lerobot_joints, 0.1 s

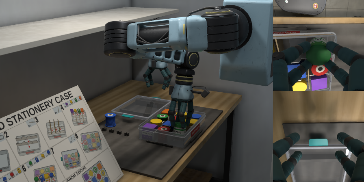R joints 81 41 -99 66 90 -74 -161, 570 -296 91, 0 0 -100, -99 -10 0, 61, tips 19 -39 131, 19 39 131, -19 39 131, -19 -39 131. L joints 85 17 -112 122 77 -82 24, 271 47 87, -2 18 -98, -11 98 19, 24, tips 19 20 131, 19 -21 131, -19 -20 131, -19 19 131. Torso joints 730. Base. Camera -291 1129 580, 54 -79 -30, -83 -56 -1
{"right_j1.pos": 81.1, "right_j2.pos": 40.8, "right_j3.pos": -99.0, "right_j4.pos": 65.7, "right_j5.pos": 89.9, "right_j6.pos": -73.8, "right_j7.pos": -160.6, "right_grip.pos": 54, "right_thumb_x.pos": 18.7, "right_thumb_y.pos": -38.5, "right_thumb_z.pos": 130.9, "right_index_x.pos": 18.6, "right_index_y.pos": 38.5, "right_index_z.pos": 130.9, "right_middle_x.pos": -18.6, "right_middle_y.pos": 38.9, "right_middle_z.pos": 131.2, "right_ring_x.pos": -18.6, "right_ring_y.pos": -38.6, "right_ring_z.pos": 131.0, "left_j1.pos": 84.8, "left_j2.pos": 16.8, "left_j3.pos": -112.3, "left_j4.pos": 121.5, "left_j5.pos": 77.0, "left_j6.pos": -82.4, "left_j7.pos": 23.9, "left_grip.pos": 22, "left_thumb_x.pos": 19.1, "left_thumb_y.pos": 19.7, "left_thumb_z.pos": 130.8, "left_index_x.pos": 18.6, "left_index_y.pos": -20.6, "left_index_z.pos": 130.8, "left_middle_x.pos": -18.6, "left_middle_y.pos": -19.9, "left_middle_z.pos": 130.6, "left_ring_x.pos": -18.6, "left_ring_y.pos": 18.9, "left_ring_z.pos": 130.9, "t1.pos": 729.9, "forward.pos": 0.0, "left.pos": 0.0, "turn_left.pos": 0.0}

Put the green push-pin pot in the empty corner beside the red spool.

{"right_j1.pos": 81.1, "right_j2.pos": 40.8, "right_j3.pos": -99.0, "right_j4.pos": 65.7, "right_j5.pos": 89.9, "right_j6.pos": -73.8, "right_j7.pos": -160.6, "right_grip.pos": 55, "right_thumb_x.pos": 18.7, "right_thumb_y.pos": -38.7, "right_thumb_z.pos": 130.9, "right_index_x.pos": 18.6, "right_index_y.pos": 38.5, "right_index_z.pos": 130.9, "right_middle_x.pos": -18.6, "right_middle_y.pos": 39.2, "right_middle_z.pos": 131.2, "right_ring_x.pos": -18.6, "right_ring_y.pos": -39.0, "right_ring_z.pos": 131.0, "left_j1.pos": 83.0, "left_j2.pos": 15.9, "left_j3.pos": -114.8, "left_j4.pos": 119.4, "left_j5.pos": 74.7, "left_j6.pos": -80.8, "left_j7.pos": 23.7, "left_grip.pos": 8, "left_thumb_x.pos": 18.9, "left_thumb_y.pos": 14.7, "left_thumb_z.pos": 129.4, "left_index_x.pos": 18.6, "left_index_y.pos": -11.7, "left_index_z.pos": 128.3, "left_middle_x.pos": -18.6, "left_middle_y.pos": -12.5, "left_middle_z.pos": 128.6, "left_ring_x.pos": -18.6, "left_ring_y.pos": 10.2, "left_ring_z.pos": 128.2, "t1.pos": 729.8, "forward.pos": -0.2, "left.pos": -0.2, "turn_left.pos": 0.0}
